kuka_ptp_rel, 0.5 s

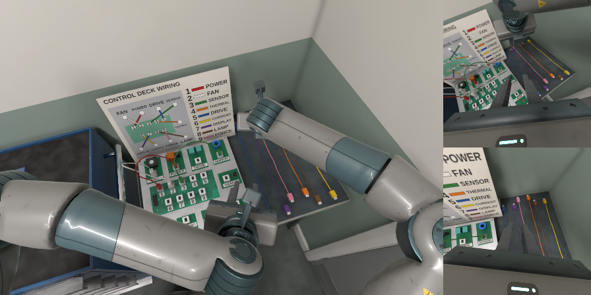R joints 121 44 -123 95 -95 60 58, 761 -329 180, 51 -5 -86, -10 -99 0, 24. L joints 121 -14 -92 99 -107 85 104, 521 -265 265, 70 -17 -70, -23 -97 0, 34. Torso joints 589. Base. Camera 335 -225 805, 49 2 -87, -4 -100 -5

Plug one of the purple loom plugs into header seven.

R: PTP_REL {A1 -13.87, A2 0.59, A3 1.21, A4 -8.95, A5 -15.35, A6 -24.09, A7 -5.93}
R: GRIP(28.4)
L: PTP_REL {A1 -0.26, A2 -0.01, A3 -0.27, A4 0.07, A5 -0.61, A6 -0.41, A7 -0.10}
L: GRIP(38.4)
